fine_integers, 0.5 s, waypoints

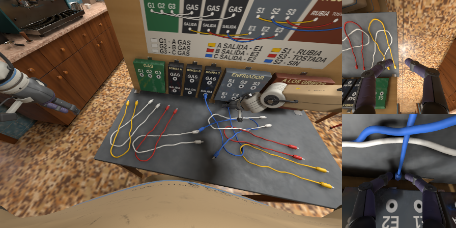R 541 -357 21, 57 -3 -82, 7 100 1, 27, tips 0 -22 146, 0 21 146. L 339 363 244, 20 -4 -98, 17 99 0, 27, tips 0 22 146, 0 -22 147. Base. Head 0 54. Camera 93 0 569, 58 0 -81, 0 -100 0
54059,-35733,2070,871,25303,-198,2673,0,-2237,14617,0,2096,14606,33883,36274,24412,2528,29264,-293,2696,0,2189,14596,0,-2167,14664,0,0,0,-13,9435

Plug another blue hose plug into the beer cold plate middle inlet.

54724,-35820,1857,853,25290,-198,2712,0,-2254,14611,0,2154,14610,33853,36264,24426,2527,29263,-297,2702,0,2259,14569,0,-2125,14598,2,0,1,-24,9422
